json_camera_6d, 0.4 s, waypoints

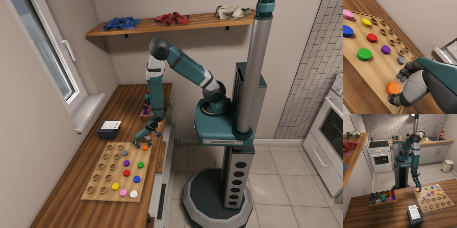R -162 190 1122, 10 77 63, -99 13 0, 44, tips 15 17 124, 22 76 125, 4 76 125. Base. Camera 870, -10 -78 -62
{"arm": {"position": [-0.162, 0.190, 1.122], "rotation": [0.082, 0.620, -0.780, -0.992, 0.126, -0.004], "gripper": 0.044, "thumb": [0.015, 0.017, 0.124], "index": [0.022, 0.076, 0.125], "middle": [0.004, 0.076, 0.125]}, "base": [0.000, 0.000, 0.000]}

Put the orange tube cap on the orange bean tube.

{"arm": {"position": [-0.160, 0.202, 1.131], "rotation": [0.082, 0.619, -0.781, -0.992, 0.127, -0.004], "gripper": 0.044, "thumb": [0.015, 0.017, 0.124], "index": [0.022, 0.076, 0.125], "middle": [0.004, 0.076, 0.125]}, "base": [0.000, 0.000, -0.001]}
